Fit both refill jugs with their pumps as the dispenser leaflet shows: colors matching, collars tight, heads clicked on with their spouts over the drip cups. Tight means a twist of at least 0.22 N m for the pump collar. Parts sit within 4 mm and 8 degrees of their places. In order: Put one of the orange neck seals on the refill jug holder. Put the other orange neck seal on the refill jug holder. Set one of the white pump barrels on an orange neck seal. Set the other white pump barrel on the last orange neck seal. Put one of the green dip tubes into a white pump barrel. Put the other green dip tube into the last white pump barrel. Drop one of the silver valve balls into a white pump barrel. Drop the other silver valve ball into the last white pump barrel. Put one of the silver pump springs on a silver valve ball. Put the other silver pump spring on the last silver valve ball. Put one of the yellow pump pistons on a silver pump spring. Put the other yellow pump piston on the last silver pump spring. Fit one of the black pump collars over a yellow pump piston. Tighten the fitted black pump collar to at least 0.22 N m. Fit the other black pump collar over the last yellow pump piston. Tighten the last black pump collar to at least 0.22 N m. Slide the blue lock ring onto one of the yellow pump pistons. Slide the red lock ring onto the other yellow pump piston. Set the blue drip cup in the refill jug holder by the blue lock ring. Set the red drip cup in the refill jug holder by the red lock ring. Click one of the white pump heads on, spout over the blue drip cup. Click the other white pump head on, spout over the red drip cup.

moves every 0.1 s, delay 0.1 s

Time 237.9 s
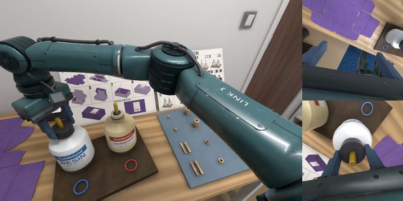C537 R435578319500600500465500406052e510528315 L365520284500600500588500547110e384493216 E481536

R500500500500500500494
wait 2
R500500500500523500500e500495499
R500500500500545500500
R500500500500553500500
R500500500500553499500
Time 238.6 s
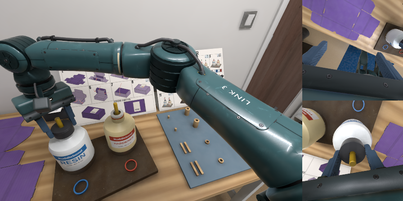C537 R435577319500600500429500430052e510527315 L365519284500600500588500547110e384493217 E481536

R500500500500553499500e499494498
R500500499500553499500
R500500499501553499500
R499500499501554499500e498494497
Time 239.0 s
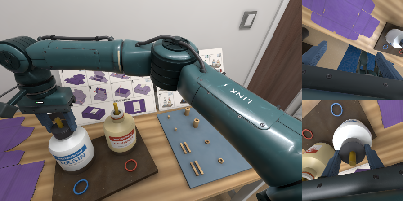C537 R435578319500600500401500512052e510525315 L365519284500600500588500547110e384493217 E481536

R499500499500554499500
R499500499500553499500
R499500499500553499500e498495497
R498500499500553499500
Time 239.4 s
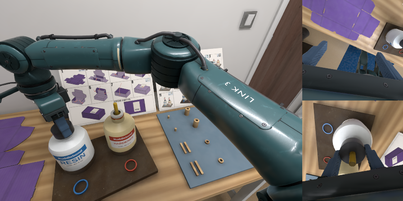C537 R436578319500600500433500574052e510524315 L365519284500600500588500547110e384493217 E481536

R498500500499553499500
R498500500499554500500e497493497
R498500500500554500500
R498500500500553500500
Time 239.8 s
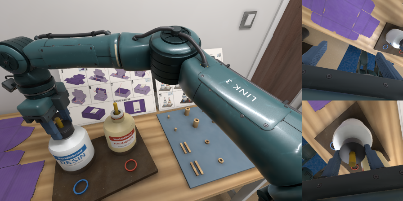C537 R436578319501600500517500599052e510520314 L365519284500600500588500547110e384493217 E481536

R498500501500553500500
R498501501500554500500e498492496
R498501501501554500500
R498501501501554500500
